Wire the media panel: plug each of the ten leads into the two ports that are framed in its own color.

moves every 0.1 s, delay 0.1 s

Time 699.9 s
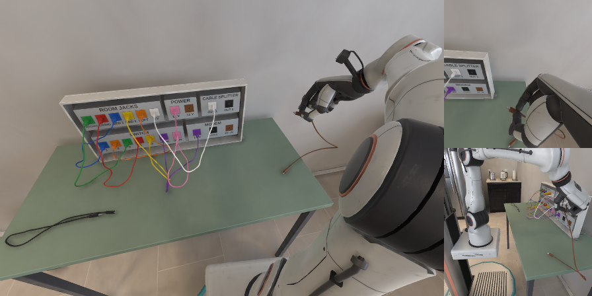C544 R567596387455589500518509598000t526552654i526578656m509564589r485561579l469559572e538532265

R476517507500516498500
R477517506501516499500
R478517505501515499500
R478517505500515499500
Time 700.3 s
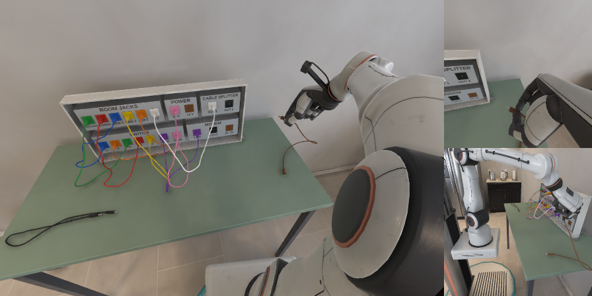C544 R557604391457590510540509591000t526552654i526578656m509564589r485561579l469559572e534532258

R478517505500515499500
R478517505500515499500
R478516505500514499500
R479516505501514499500
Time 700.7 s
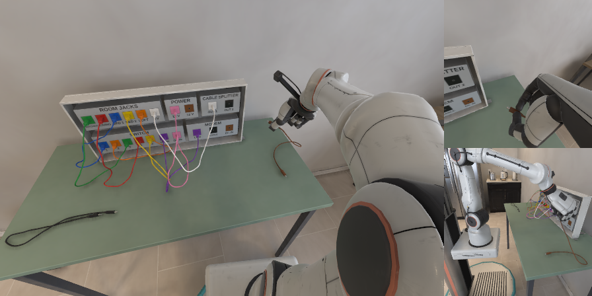C544 R547611394461590519560509580000t526552654i526578656m509564589r485561579l469559572e534532253

R479516504501514499500
R479516504501514499500
R479517503501514499500
R478518503501514500500
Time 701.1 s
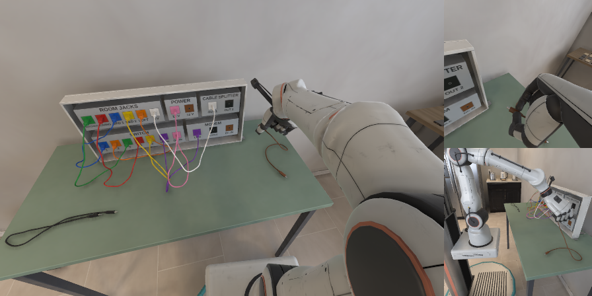C544 R538619397467590527575507566000t526552654i526578656m509564589r485561579l469559572e536532254

R478518502502514499500
R476520503502514499500
R475521503502514499500
R474521505502514499500
